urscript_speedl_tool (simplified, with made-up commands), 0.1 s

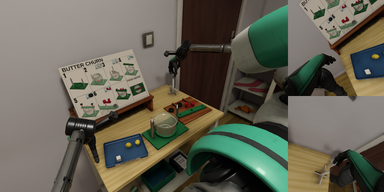R 164 446 993, -1 100 0, -26 0 96, 34, tips 15 23 124, 24 72 126, 7 71 125, -10 40 66, -21 39 59. L -240 476 412, 0 100 0, 60 0 -80, 96, tips 15 12 123, 21 -106 124, 4 -106 125, -13 -107 122, -28 -104 102. Base. Camera 601, -4 52 85, 100 8 0

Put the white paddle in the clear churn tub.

right: speedl(in_tool([-0.002, 0.003, 0.051, 0.00, 0.00, 0.00]), a=5)
right: rq_move(188)
right: set_thumb([0.000, 0.000, 0.000])
right: set_index([0.000, 0.000, 0.000])
right: set_middle([0.000, 0.000, 0.000])
right: set_ring([0.000, 0.000, 0.000])
right: set_little([0.000, 0.000, 0.000])
left: speedl(in_tool([0.000, 0.000, 0.000, 0.00, 0.00, 0.00]), a=5)
left: rq_move(0)
left: set_thumb([0.000, 0.000, 0.000])
left: set_index([0.000, 0.000, 0.000])
left: set_middle([0.000, 0.000, 0.000])
left: set_ring([0.000, 0.000, 0.000])
left: set_little([0.000, 0.000, 0.000])
set_base([0.000, 0.000, 0.00])
